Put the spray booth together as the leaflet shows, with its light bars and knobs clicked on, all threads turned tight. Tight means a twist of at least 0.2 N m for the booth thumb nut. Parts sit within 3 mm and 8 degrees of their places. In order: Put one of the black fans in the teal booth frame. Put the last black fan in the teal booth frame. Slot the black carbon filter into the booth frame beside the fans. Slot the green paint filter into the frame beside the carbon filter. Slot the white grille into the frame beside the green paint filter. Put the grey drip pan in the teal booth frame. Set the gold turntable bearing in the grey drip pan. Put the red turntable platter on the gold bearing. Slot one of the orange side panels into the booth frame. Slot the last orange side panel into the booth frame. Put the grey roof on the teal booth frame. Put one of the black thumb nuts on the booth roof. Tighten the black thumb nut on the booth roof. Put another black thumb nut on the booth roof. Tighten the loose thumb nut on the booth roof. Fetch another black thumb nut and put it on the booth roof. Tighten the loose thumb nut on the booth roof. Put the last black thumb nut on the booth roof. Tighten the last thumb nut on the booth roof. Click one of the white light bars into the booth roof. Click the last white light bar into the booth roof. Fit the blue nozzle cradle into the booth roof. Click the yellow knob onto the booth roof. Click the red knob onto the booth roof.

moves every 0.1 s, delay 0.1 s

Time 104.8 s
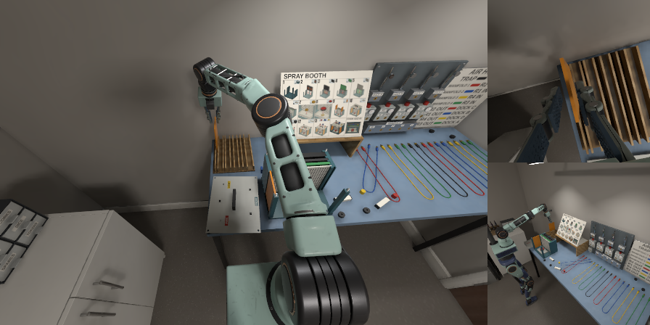C548 R462630439495595531600502508024e518565347 E495549

R500511500
R500503500
R500500500
hold
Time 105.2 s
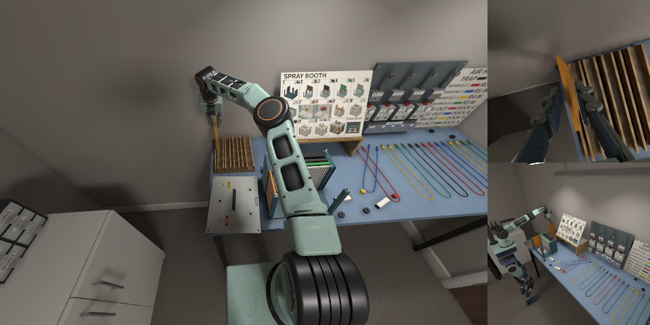C548 R462636439495595532600502508024e520567348 E495549

R500500500500500500476
R500500500
hold
hold
hold
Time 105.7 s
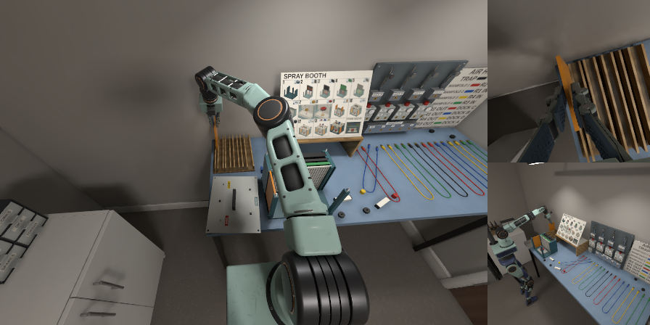C548 R462636439495595532600502508005e520567348 E495549

hold
R500497500
R500484500e501497498
R501467498
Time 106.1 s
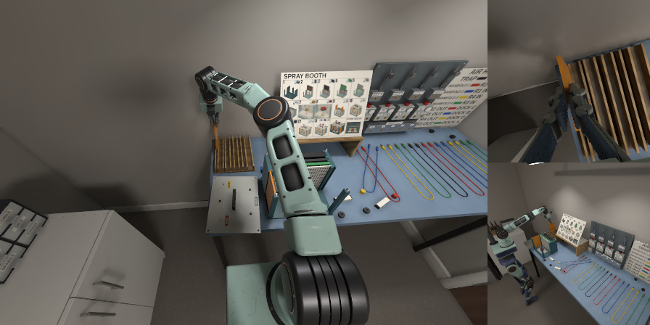C548 R462636439495595532600502508005e520567348 E495549

R505455490
R508450482
R511451476
R513454472e528468487
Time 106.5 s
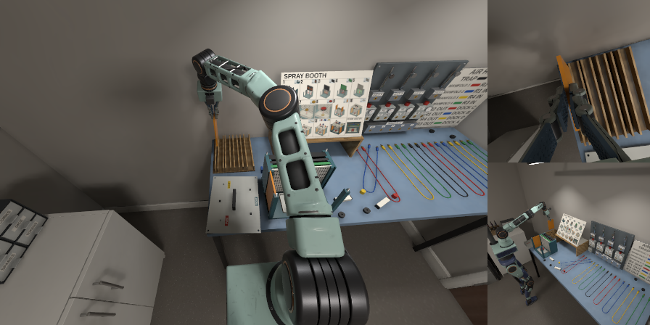C548 R464618435495594533600502508005e524557345 E495549

R514456470e528470486
R515457469e525470483
R520460468e528470480
R528466468e534472478
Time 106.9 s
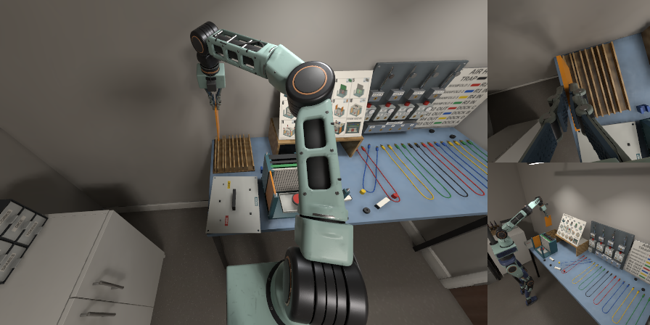C548 R469599423495594533600502508005e536543339 E495549

R538475469e540475475
R544484470e543479472
R547491472498501500500e543483471
R549494473e541486469
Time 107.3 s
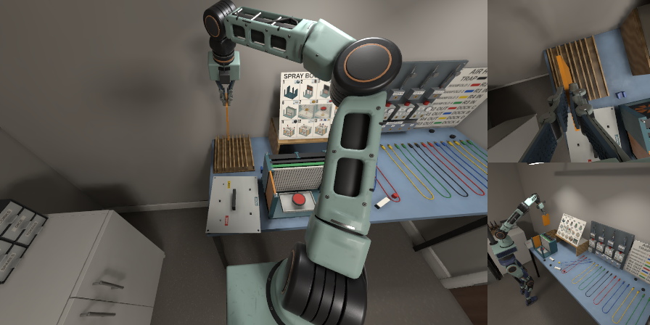C548 R485587409495594533600502508005e553531327 E495549

R549495473e539488467
R548495472499501499500e537491466
R549495472e536493464
R549495473e534496463
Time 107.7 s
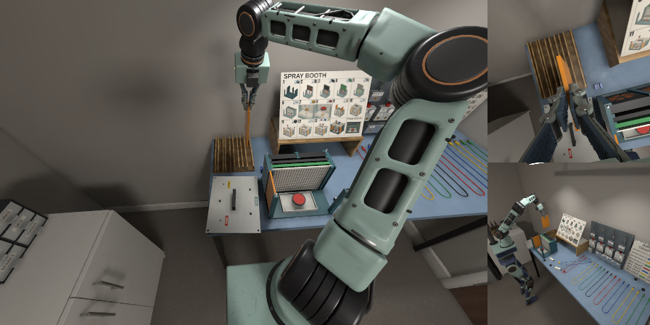C548 R506585397496594533600502507005e571525313 E495549

R549495474499501500500e532499463
R549495473e531502462
R549495473e529505463
R549495473499501499500e527507463
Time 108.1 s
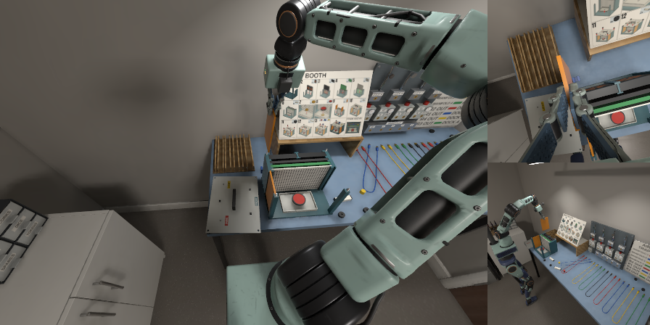C548 R527583386497595533600502506005e586525295 E495549

R549495473e525510463
R549495473
R549495473499501500500
R549495473
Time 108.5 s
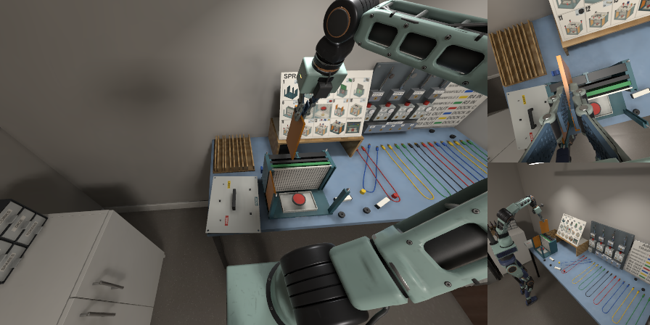C548 R549580374498595532600501505005e597529278 E495549

R549495473e518516465
R549494473499501500500e516518467
R549495474e512517468
R549497474e510517468
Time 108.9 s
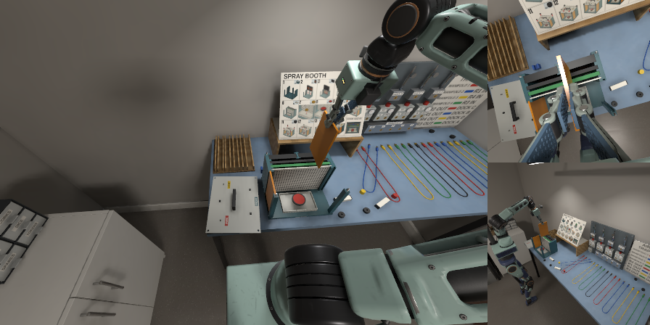C548 R569578362498595532600501504005e605536262 E495549

R547502474e509518470
R541510477e508519473
R525522487500499499500e508518483
R508529496499497499500e507515492
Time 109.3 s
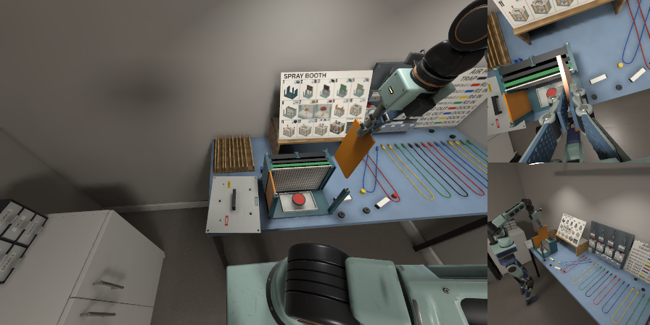C548 R589579351498595531600501504005e609544249 E495549

R500520501e504509498
hold
hold
hold
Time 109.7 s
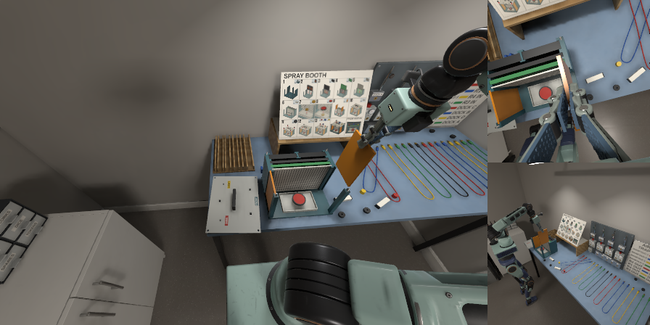C548 R592588350498595531600500506005e611548247 E495549

hold
R502500500501499500500
R503501501502498500500
R502503501
R500505500
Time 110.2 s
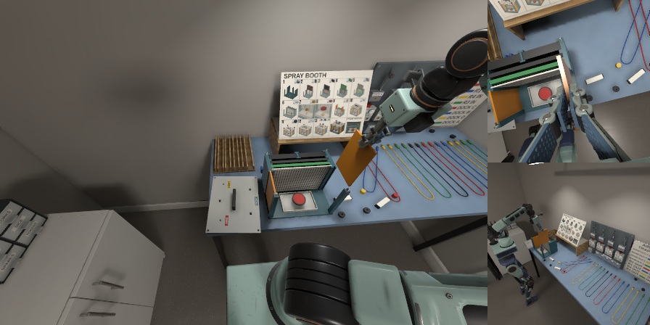C548 R592588350497595532600500508005e612549246 E495549

hold
hold
hold
hold
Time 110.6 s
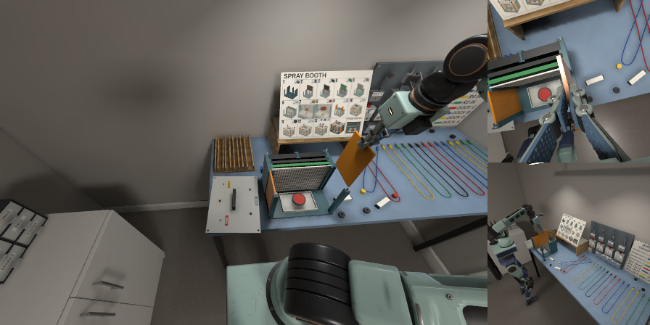C548 R592589350497595532600500508005e612550246 E495549

hold
R500502500
R500505500
R500506500
R500505500
R500504500
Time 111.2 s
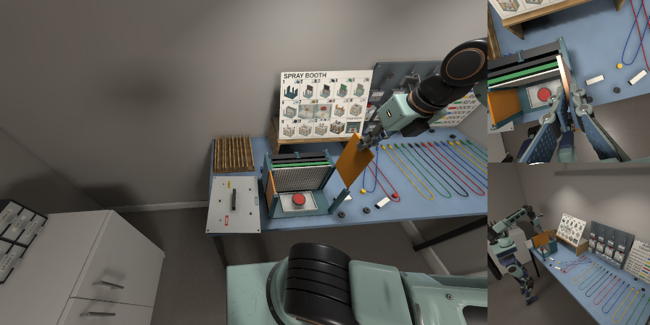C548 R592591351497595532600500508005e612550245 E495549

R500503500
R500504500
R500504500
hold
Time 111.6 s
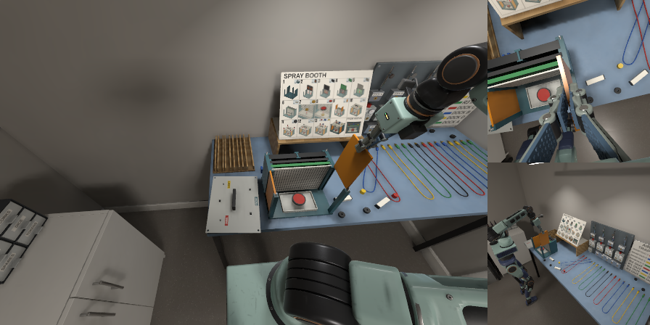C548 R592593351497595532600500508005e612551245 E495549

hold
R500500500
hold
R500502500
R500512500
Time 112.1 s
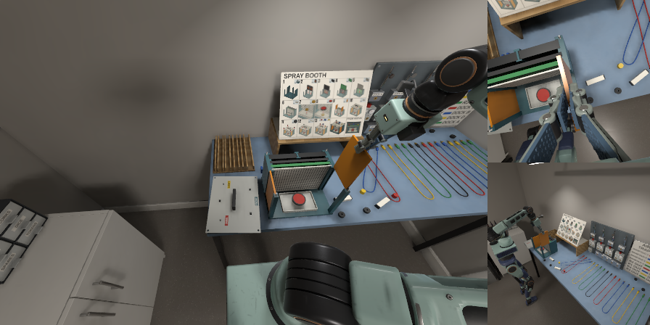C548 R592594351497595532600500508005e613551245 E495549

R499523500501500499500e505512497
R498532500
R499536500
R500537501
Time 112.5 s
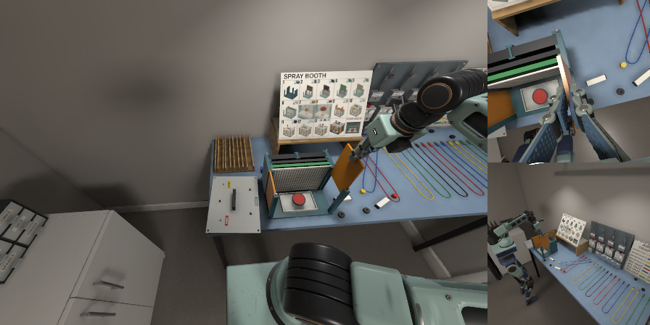C548 R592605351498594533600499508005e614556244 E495549

R500537501e505517499
R499537501e506519499
R499538500e505518500
R500535500e504515500
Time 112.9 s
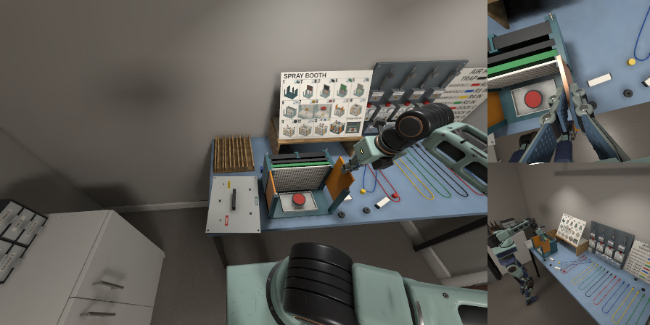C548 R592622351498594533600499508005e616563243 E495549

R500531501e504515499
R500523501
R499514501
R499507500
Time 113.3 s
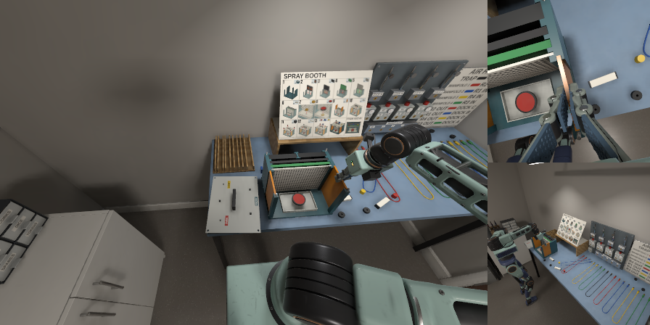C548 R592634351498595532600499508005e618569243 E495549

hold
hold
R500501500500500500510
hold
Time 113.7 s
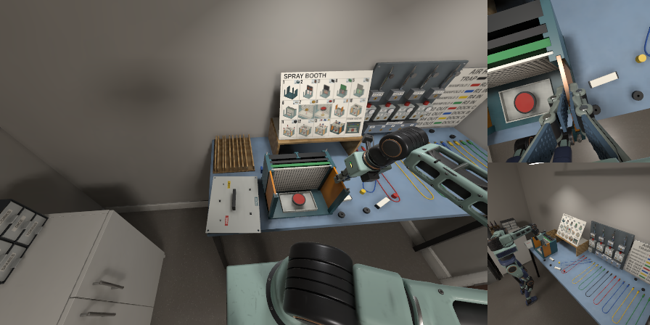C548 R592635351498595532600499508005e618569243 E495549

hold
hold
hold
hold
R500476500500500500517
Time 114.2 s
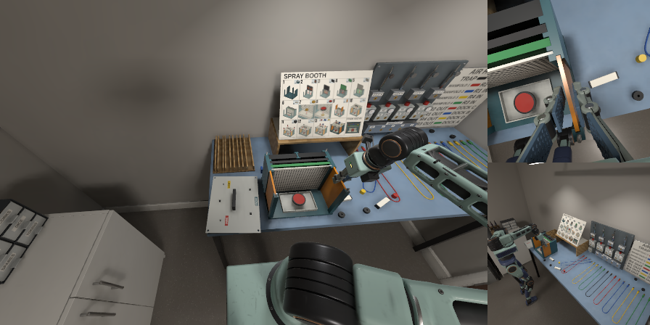C548 R592635351498595532600499508016e618569243 E495549

R500452500e495480499
R498444500500498500500e494478501
R494447502500495500500e494478506
R479458506498486499500e498484518
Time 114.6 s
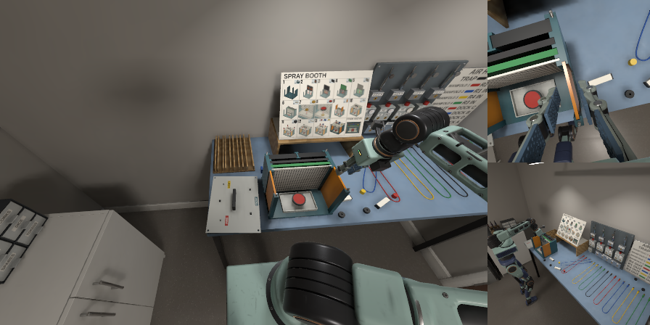C548 R592619351498594533600499509033e616562243 E495549

R462473510497476499500e502492532
R451492512496468499500e505500540
R448506509496464499500e506508543
R448513504496462498500e504511544
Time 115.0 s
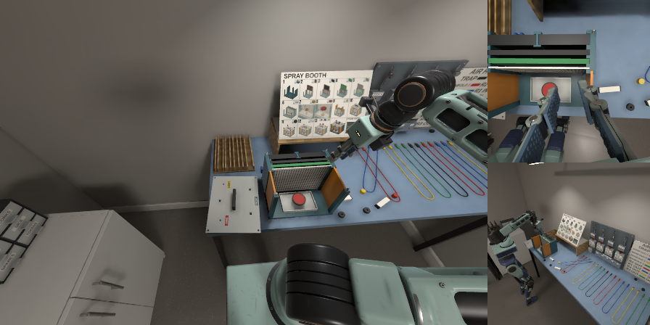C548 R577606354490596527591498541033e617558255 E495549

R449514501497461498500e501511544
R450514498497461497500e499511545
R451514496498461497500
R452514496498461497500
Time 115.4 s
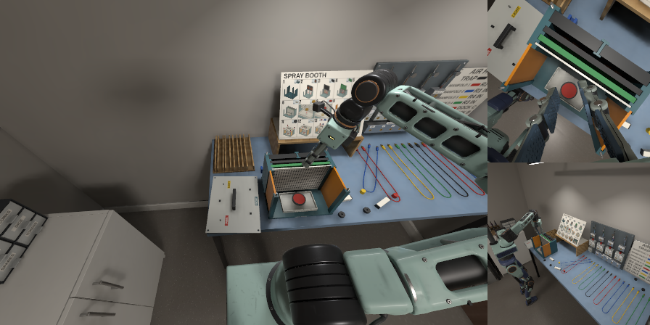C548 R555612355482597513553499585033e617562275 E495549

R454514496499462496500e488507548
R456514496500462496500e485509548
R458514496500462497500e481508547
R459514496500462496500e478506546
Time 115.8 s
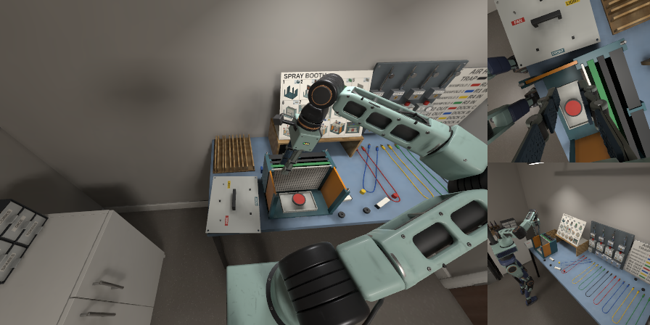C548 R534619353484599501497499600033e612565296 E495549

R460514497501462496500e475505544
R461514497502461497500e472507542
R461514497503461497500e471507539
R462514497503462497500e470507536
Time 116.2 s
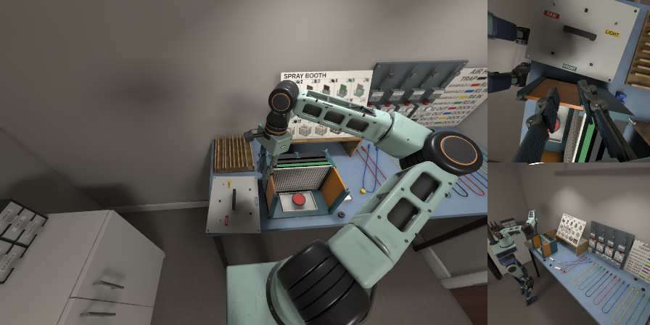C548 R516625351492599494441500581033e600568316 E495549

R462514497503462498500e467508534
R462516498504462499500e468510530
R462521498504462499500e467512528
R469533498503469500500e473519522
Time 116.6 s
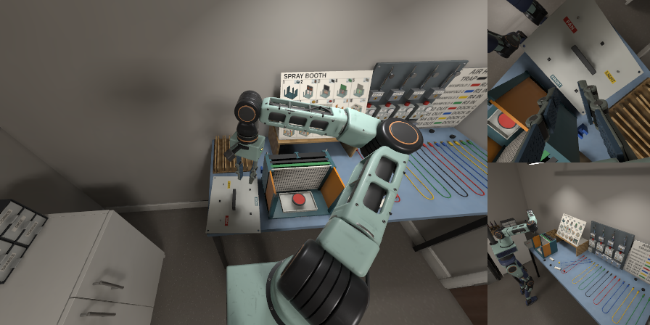C548 R499632350499600496406500534033e585571331 E495549

R477543499503478501500e482525515
R489546499502488501500e494524507
R497541499e500520502
R500523500e502512500
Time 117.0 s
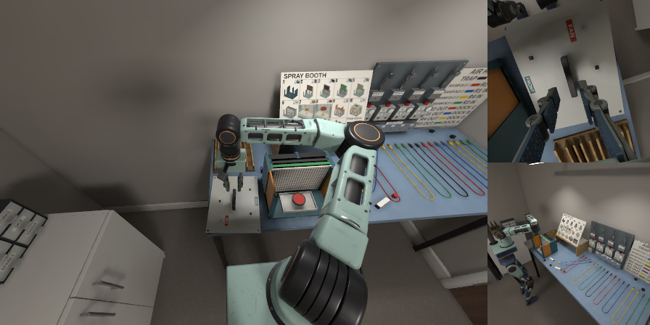C548 R489649349501600500400501499033e576580339 E495549

R500508500e503504499
Re503502499
hold
hold
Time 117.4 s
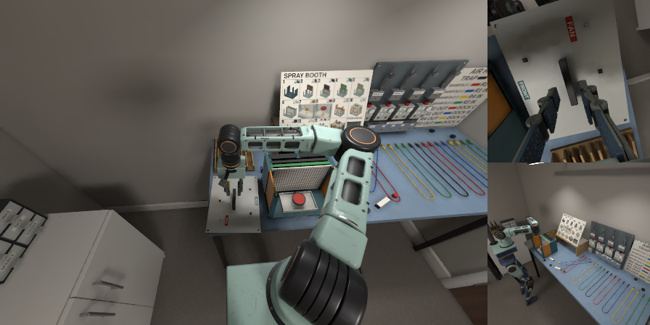C548 R489655349500600500400500499033e577583339 E495549

hold
R500514500
R500527500
R500531500e499516501
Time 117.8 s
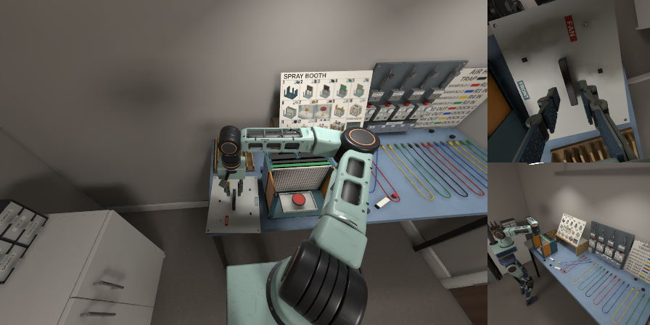C548 R489657350500600500400500499033e577585339 E495549

R500526500
R500516500
hold
hold
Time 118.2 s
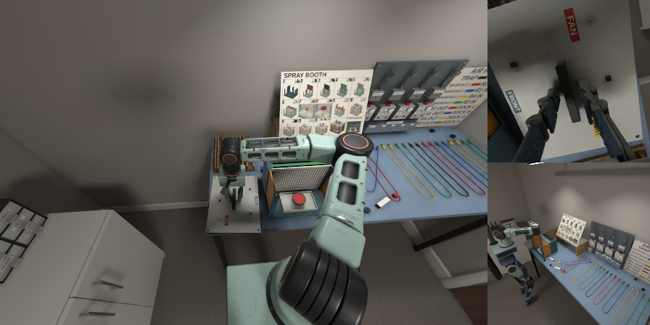C548 R489668349500600500400500499033e576589339 E495549

hold
hold
R500500500500500500467
hold
hold
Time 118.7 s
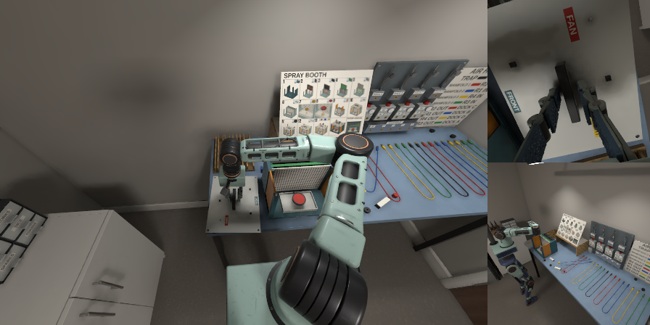C548 R489668349500600500400500499025e576589339 E495549

hold
hold
hold
R500496500
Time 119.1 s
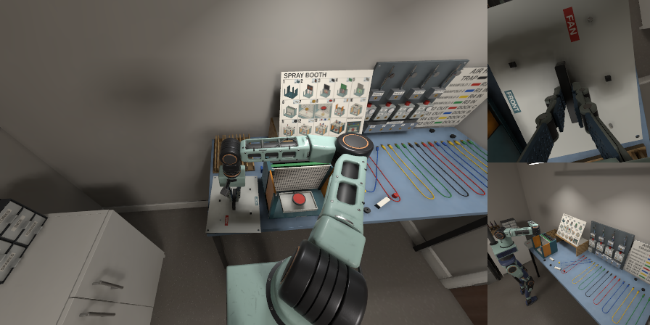C548 R489668349500600500400500499013e576589339 E495549

R500478500e501492500
R500457500
R500447500e500474499
R500446500e500474498
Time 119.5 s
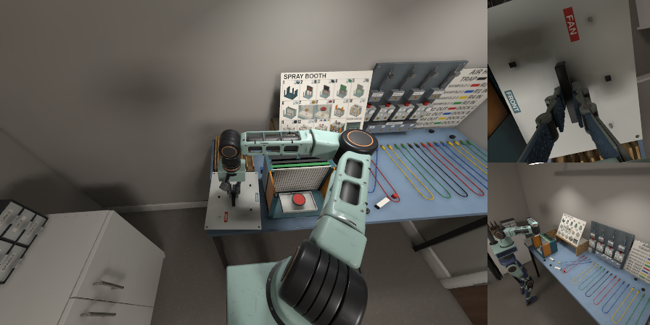C548 R489656349500600500400500500012e577586339 E495549

R500448500e500473497
R500448500e498473497
R500448500e496473497
R500448500
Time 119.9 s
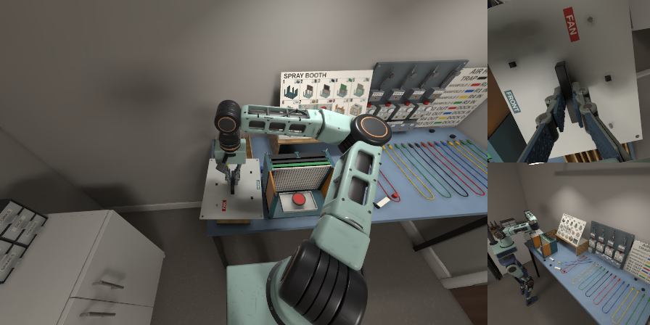C548 R489633349500600500400500499012e576574338 E495549

R503448501500502500500e498460489
R507450501500505500500e502456483
R521458503500513500500e514457472
R534470505500521500500e524467466
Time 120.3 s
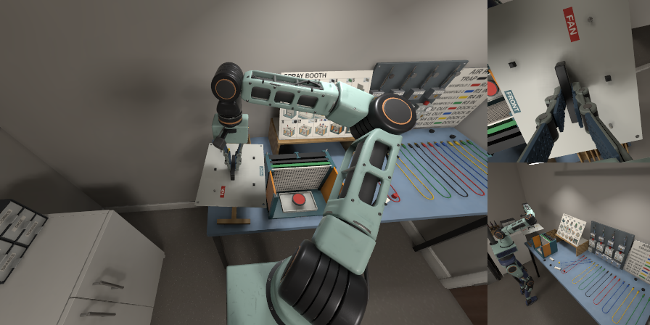C548 R491611350500600500400500505012e576558333 E495549

R545484507500527500500e532483465
R550498507500530499500e534494466
R551504507500531499500e533499466
R552505507500532499500
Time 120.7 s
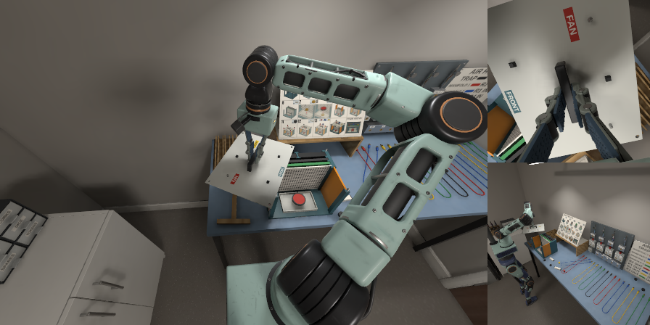C548 R511606353499600500411499546012e589549318 E495549

R552505507500532499500
R551505508500531500500
R550505508500530500500e520501468
R550505507500530499500e516502471
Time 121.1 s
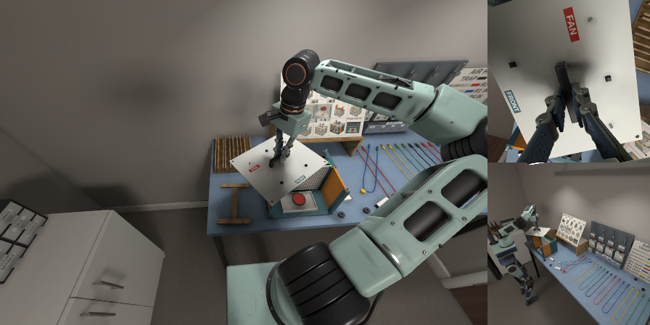C548 R534608356499600500443499582012e601548302 E495549

R551506507500531499500e513500471
R549507507500530499500e510499474
R535513505500522499500
R520519503500512499500
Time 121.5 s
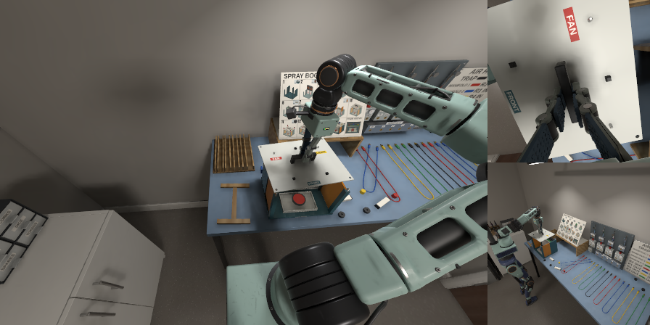C548 R555612359500600500485500599012e608549290 E495549

R508514501500505499500
R501504500
hold
hold
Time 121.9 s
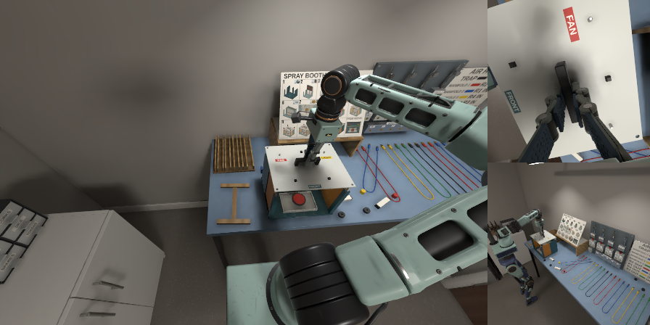C548 R559617360500600500492500600012e609550287 E495549

hold
R500505500
R500510499500499500500
R501510499
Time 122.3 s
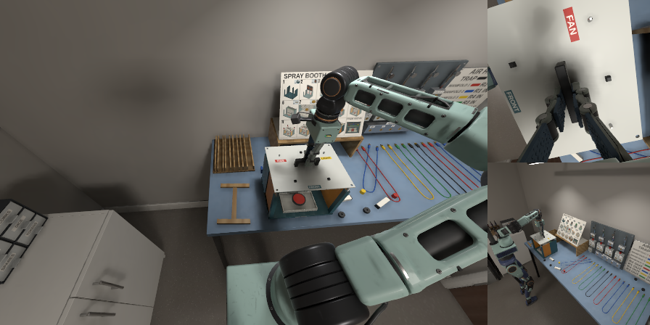C548 R559618360500600500492500600012e609550288 E495549

R500507500
R500506500
R500506500
R500505500e503506501
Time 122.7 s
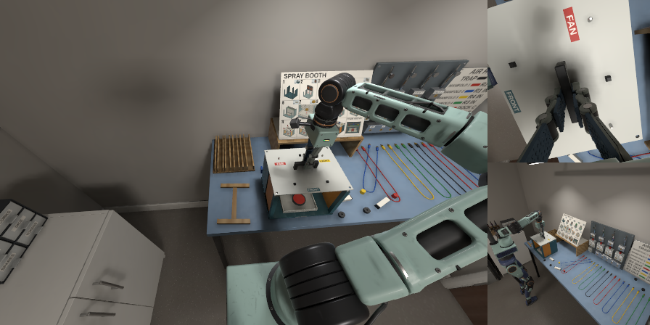C548 R559622360500600500491500600012e610552288 E495549

R500504500
hold
hold
hold
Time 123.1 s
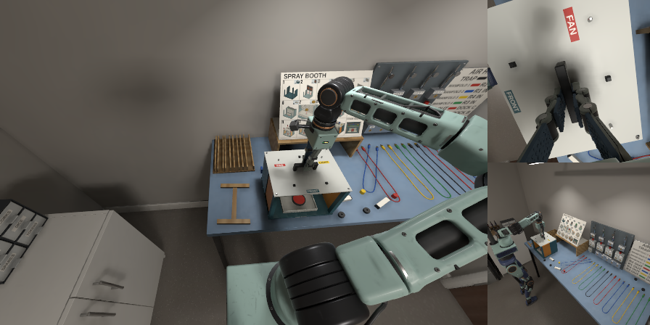C548 R559624360500600500491500600012e611554288 E495549

R500501500
R500502500
R500503500
R500503500
hold
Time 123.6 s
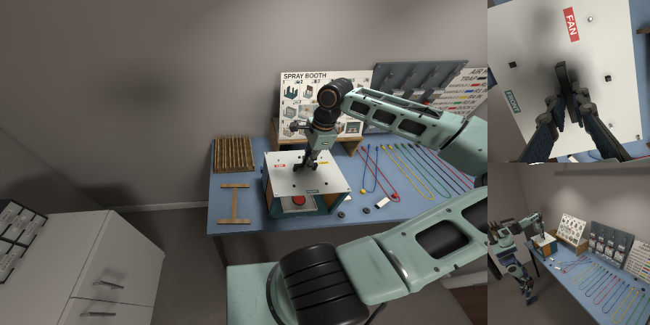C548 R559625360500600500491500600012e611554288 E495549

hold
R500500500
hold
R500501500500500500517
hold
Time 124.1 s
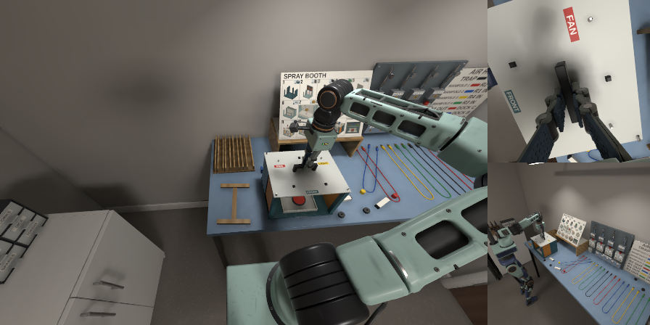C548 R559626360500600500491500600013e611555288 E495549

hold
hold
hold
hold
R503478498500501500511
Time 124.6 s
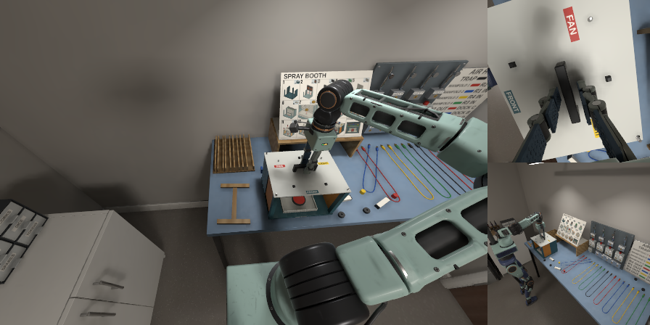C548 R559626360500600500491500600030e611555288 E495549

R508458495500503501500e498485486
R521460487500507503500
R534474481499511505500
R542488477500513507500
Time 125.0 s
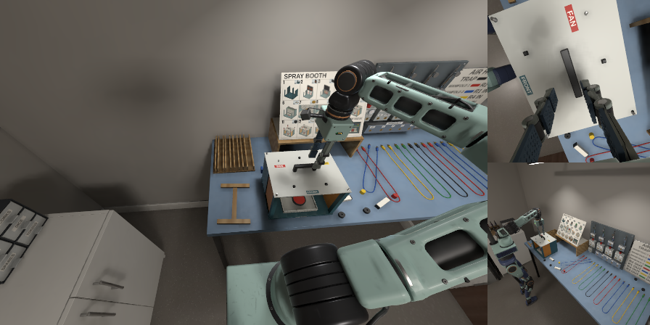C548 R565612356497600501499499600041e611550282 E495549

R543499475500514507500e512515454
R545504474500515507500e510518454
R545504476501515507500e506516456
R545506476501515506500e504517458
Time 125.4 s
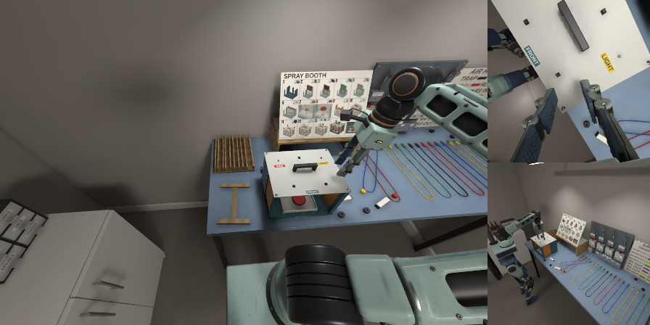C548 R585611345486599503520499598041e616555261 E495549

R543510476501514505500e502519461
R538521479501512505500
R530533483501510504500
R518543490501506502500e502526482
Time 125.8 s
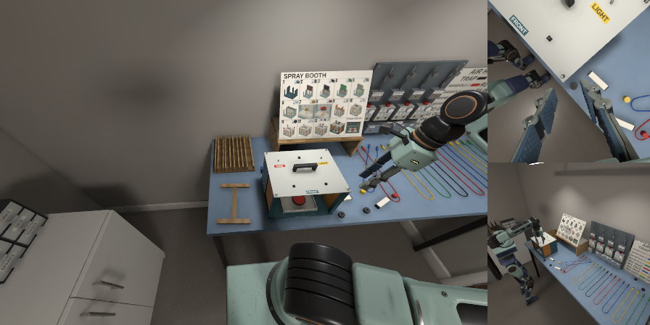C548 R602618336478597509540500592041e617564244 E495549

R508549496500503500500e503526490
R502552499e504527497
R500550500
R500549500
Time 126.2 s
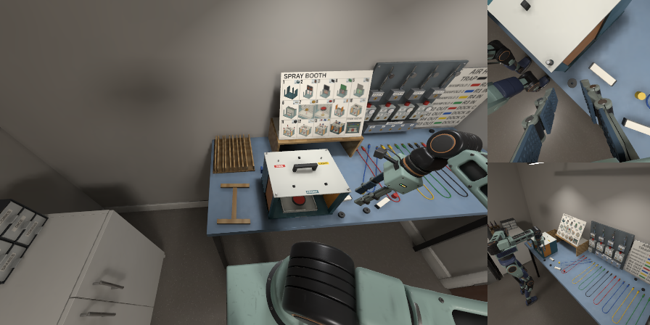C548 R606640334478597510544501590041e618577239 E495549

R500547500e501523498
R499542500e501525500
R499536500
R500520501
